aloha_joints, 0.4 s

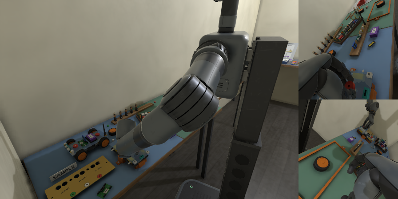R joints -41 54 19 127 93 -79 -80, 267 -369 122, 0 1 -100, 12 99 1, 31, tips 17 14 109, 27 79 110, 6 44 75, -13 40 67. L joints -23 88 -26 109 -52 28 91, 334 311 84, -1 -2 -100, -50 86 -1, 15, tips 17 -31 123, 25 -62 125, 6 -62 124, -14 -42 56. Torso joints 787. Base. Camera -37 802 632, 46 -78 -42, -87 -49 -4
[-0.405, 1.534, -0.456, 1.900, -0.902, 0.487, 1.597, 0.15, 0.017, -0.031, 0.123, 0.025, -0.062, 0.125, 0.006, -0.062, 0.124, -0.014, -0.042, 0.056, -0.720, 0.934, 0.336, 2.222, 1.630, -1.376, -1.395, 0.33, 0.017, 0.014, 0.109, 0.027, 0.079, 0.110, 0.006, 0.044, 0.075, -0.013, 0.040, 0.067, 0.787, 0.000, 0.000, 0.000]

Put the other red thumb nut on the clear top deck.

[-0.383, 1.509, -0.483, 1.879, -0.917, 0.489, 1.593, 0.00, 0.021, -0.061, 0.111, 0.024, -0.046, 0.119, 0.006, -0.049, 0.118, -0.013, -0.042, 0.057, -0.719, 0.934, 0.335, 2.223, 1.630, -1.376, -1.394, 0.33, 0.017, 0.013, 0.109, 0.027, 0.079, 0.111, 0.006, 0.044, 0.075, -0.013, 0.040, 0.067, 0.787, 0.000, 0.000, 0.000]
